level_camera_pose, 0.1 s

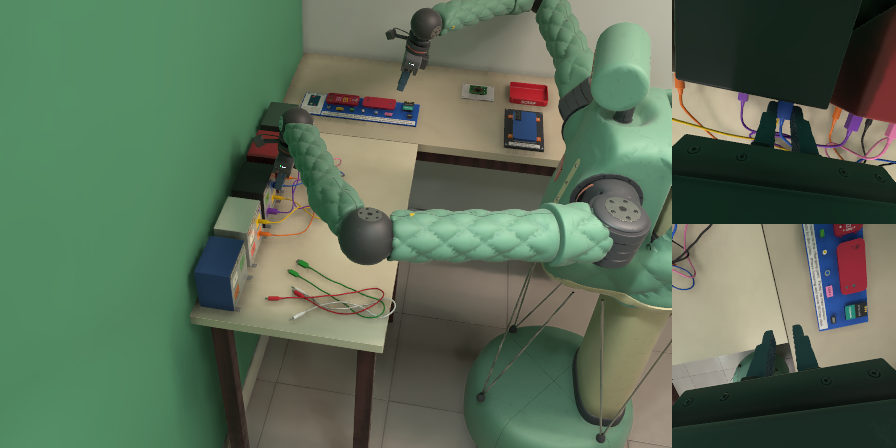R 208 1165 1872, -26 96 5, 19 0 98, 23. L -142 1274 1537, -25 97 5, 19 0 98, 17. Base. Camera 1366, 1 68 73, 100 -1 0
R552791718474596505519500598023 L464818634475597505519500598017 B500500500

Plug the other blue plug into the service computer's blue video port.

L462818634475597505519500598000
